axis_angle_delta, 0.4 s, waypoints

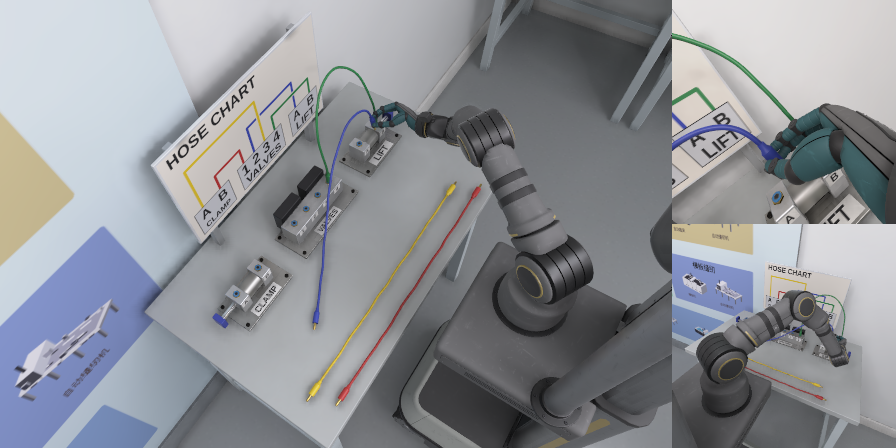R 592 -253 131, 71 66 -26, 67 -74 -3, 8, tips 13 28 105, 20 49 105, 7 48 106. Base. Camera 110 510 1152, 33 -38 -86, -82 -56 -7

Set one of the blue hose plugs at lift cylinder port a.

position: 1.8 1.3 -0.5; rotation: 0.46 -0.23 -0.86 9.1; gripper: 0.0; thumb: 0.3 2.2 -0.9; index: -0.2 -1.1 -0.4; middle: -0.2 -1.1 -0.5
base: 0.0 0.0 0.0
